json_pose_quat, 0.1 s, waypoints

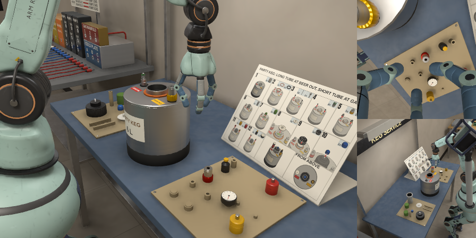R 367 -151 224, 0 1 -100, 50 -87 -1, 44, tips 0 -30 147, 26 15 147, -26 15 147. Base. Camera -136 -755 556, 53 73 -43, 81 -59 1
{"arm": {"position": [0.367, -0.151, 0.224], "rotation": [0.005, -0.966, -0.259, -0.004], "gripper": 0.044, "thumb": [0.000, -0.030, 0.147], "index": [0.026, 0.015, 0.147], "middle": [-0.026, 0.015, 0.147]}, "base": [0.000, 0.000, 0.000]}

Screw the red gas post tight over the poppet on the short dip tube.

{"arm": {"position": [0.369, -0.158, 0.210], "rotation": [0.003, -0.924, -0.383, -0.003], "gripper": 0.043, "thumb": [0.000, -0.029, 0.146], "index": [0.026, 0.014, 0.147], "middle": [-0.025, 0.015, 0.147]}, "base": [0.000, 0.000, -0.001]}
